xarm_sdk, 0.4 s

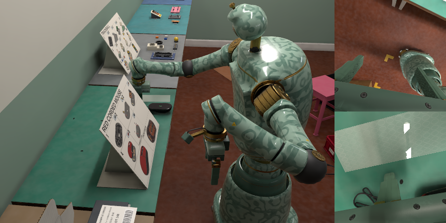R 594 -280 12, 0 -1 -100, -100 6 0, 0. L 338 441 197, 0 0 -100, 0 -100 0, 110. Base. Camera 501 1224 903, -3 -85 -53, -100 4 -1
right.set_servo_cartesian([593.6, -279.8, 12.1, 180.0, -0.5, -93.6])
right.set_gripper_position(0)
left.set_servo_cartesian([338.3, 441.2, 197.1, 180.0, -0.1, 0.0])
left.set_gripper_position(850)
base.move(0.0, 0.0, 0.0)

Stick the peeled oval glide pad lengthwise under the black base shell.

right.set_servo_cartesian([596.7, -260.2, 9.6, 180.0, -0.4, -93.6])
left.set_servo_cartesian([339.0, 441.4, 196.6, 180.0, -0.1, 0.0])
